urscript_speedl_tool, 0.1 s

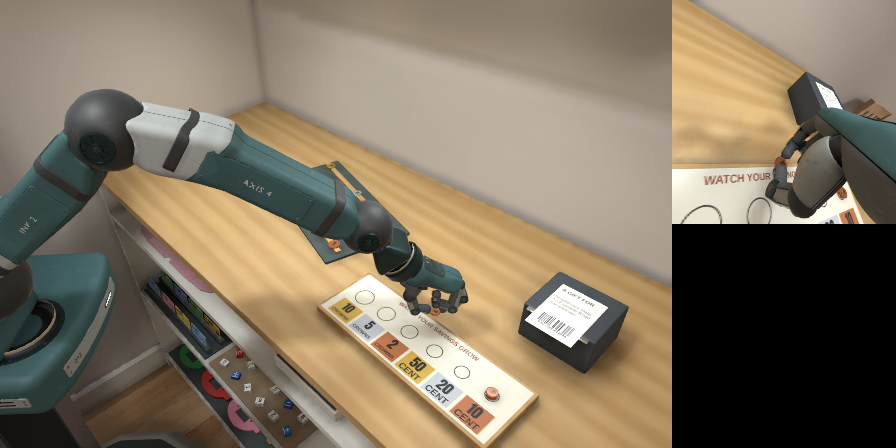R 130 653 606, 0 100 0, 100 0 4, 5, tips 18 32 106, 18 60 108, 7 45 63. Camera 694, -3 60 80, 100 6 0

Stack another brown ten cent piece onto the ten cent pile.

speedl(in_tool([-0.210, 0.096, 0.002, -0.04, 0.03, 0.30]), a=5)
rq_move(255)
set_thumb([0.000, 0.000, 0.000])
set_index([0.000, 0.000, 0.000])
set_middle([0.000, 0.000, 0.000])
